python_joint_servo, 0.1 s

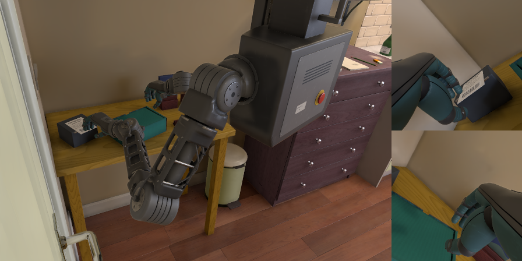R joints 47 13 -72 102 -7 -84 72, 549 59 152, 37 0 -93, 93 4 37, 31, tips 15 24 124, 21 69 125, 4 70 125, -13 69 122. L joints -4 34 -19 111 -37 -45 65, 574 320 95, 61 23 -76, -76 -11 -64, 25, tips 15 -27 125, 21 -66 125, 4 -67 125, -13 -67 122. Torso joints 425. Base. Camera -390 755 752, 58 -61 -53, -69 -72 7
right.servo_j([0.813, 0.234, -1.262, 1.774, -0.120, -1.466, 1.252])
right.gripper.move(0.031)
right.move_thumb(0.015, 0.024, 0.124)
right.move_index(0.021, 0.069, 0.125)
right.move_middle(0.004, 0.070, 0.125)
right.move_ring(-0.013, 0.069, 0.122)
left.servo_j([-0.065, 0.600, -0.334, 1.930, -0.651, -0.778, 1.134])
left.gripper.move(0.025)
left.move_thumb(0.015, -0.027, 0.125)
left.move_index(0.021, -0.066, 0.125)
left.move_middle(0.004, -0.067, 0.125)
left.move_ring(-0.013, -0.067, 0.122)
torso.move(0.425)
base.move(0.000, 0.000, 0.000)

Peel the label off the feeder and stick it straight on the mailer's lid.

right.servo_j([0.813, 0.235, -1.262, 1.775, -0.121, -1.466, 1.252])
right.gripper.move(0.030)
right.move_middle(0.004, 0.069, 0.125)
left.servo_j([-0.113, 0.484, -0.290, 1.839, -1.047, -0.637, 1.391])
left.move_thumb(0.015, -0.026, 0.125)
